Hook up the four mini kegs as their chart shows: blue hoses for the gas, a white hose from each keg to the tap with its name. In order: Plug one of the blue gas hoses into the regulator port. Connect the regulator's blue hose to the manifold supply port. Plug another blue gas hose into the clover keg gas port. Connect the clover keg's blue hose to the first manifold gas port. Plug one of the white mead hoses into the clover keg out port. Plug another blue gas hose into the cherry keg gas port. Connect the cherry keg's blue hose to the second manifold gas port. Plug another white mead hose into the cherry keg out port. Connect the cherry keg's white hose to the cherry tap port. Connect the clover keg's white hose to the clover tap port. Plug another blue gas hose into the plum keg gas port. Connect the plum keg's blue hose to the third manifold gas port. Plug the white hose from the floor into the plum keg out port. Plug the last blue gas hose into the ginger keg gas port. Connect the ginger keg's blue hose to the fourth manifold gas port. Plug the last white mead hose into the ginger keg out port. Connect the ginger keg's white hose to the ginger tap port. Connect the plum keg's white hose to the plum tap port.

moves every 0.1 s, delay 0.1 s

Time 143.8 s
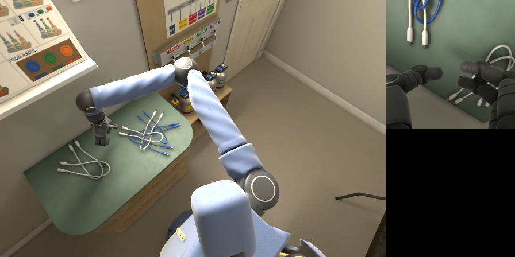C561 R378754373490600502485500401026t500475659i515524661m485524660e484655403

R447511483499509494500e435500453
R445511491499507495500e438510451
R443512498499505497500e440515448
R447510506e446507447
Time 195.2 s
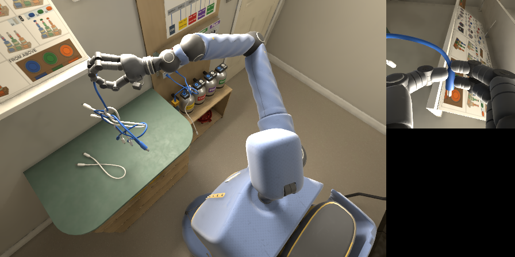C561 R417624368404509475492400496005t500485658i515509660m485515661e576654458

R501494497
R501497498499500500500
hold
hold
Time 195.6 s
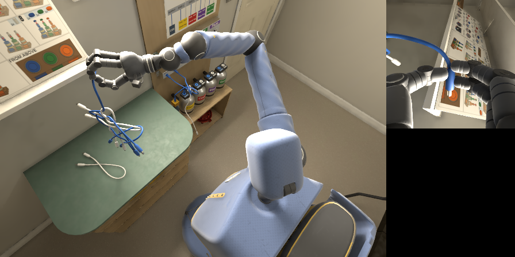C561 R418621367403509476491400498005t500485658i515509660m485515661e575652457

hold
hold
hold
hold
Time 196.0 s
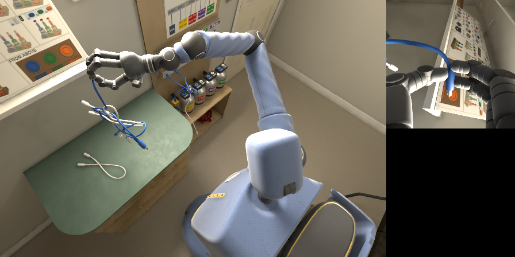C561 R418621367403509476491400498005t500485658i515509660m485516661e575652457

hold
hold
hold
hold
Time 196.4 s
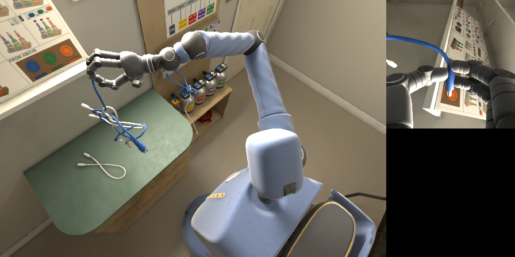C561 R418621367403509476491400498005t500485658i515509660m485516661e575652457

hold
hold
hold
hold
